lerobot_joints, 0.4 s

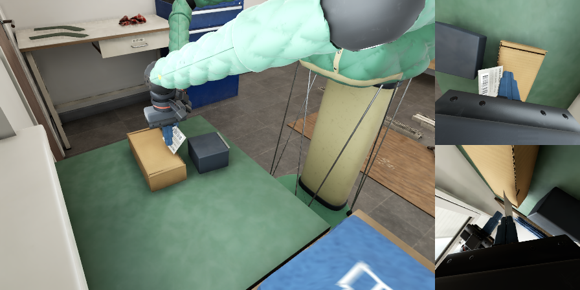R joints 62 66 -98 119 151 4 -141, 665 -189 881, 52 76 -38, -67 8 -74, 0. L joints 95 12 -118 95 91 -62 -15, 726 -111 883, 1 0 -100, 99 -11 1, 0. Torso joints 748. Base. Camera 974 514 1374, -45 -65 -61, -83 56 1
{"right_j1.pos": 62.4, "right_j2.pos": 66.0, "right_j3.pos": -98.3, "right_j4.pos": 119.4, "right_j5.pos": 150.8, "right_j6.pos": 4.0, "right_j7.pos": -141.2, "right_grip.pos": 0, "left_j1.pos": 94.8, "left_j2.pos": 12.3, "left_j3.pos": -118.1, "left_j4.pos": 95.0, "left_j5.pos": 91.3, "left_j6.pos": -62.3, "left_j7.pos": -15.1, "left_grip.pos": 0, "t1.pos": 747.9, "forward.pos": 0.0, "left.pos": 0.0, "turn_left.pos": 0.0}

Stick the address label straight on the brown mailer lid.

{"right_j1.pos": 51.0, "right_j2.pos": 63.4, "right_j3.pos": -83.3, "right_j4.pos": 109.1, "right_j5.pos": 138.5, "right_j6.pos": -7.6, "right_j7.pos": -131.9, "right_grip.pos": 0, "left_j1.pos": 93.2, "left_j2.pos": 7.0, "left_j3.pos": -117.7, "left_j4.pos": 86.9, "left_j5.pos": 92.5, "left_j6.pos": -62.6, "left_j7.pos": -15.5, "left_grip.pos": 0, "t1.pos": 747.1, "forward.pos": -0.1, "left.pos": 0.2, "turn_left.pos": 0.0}
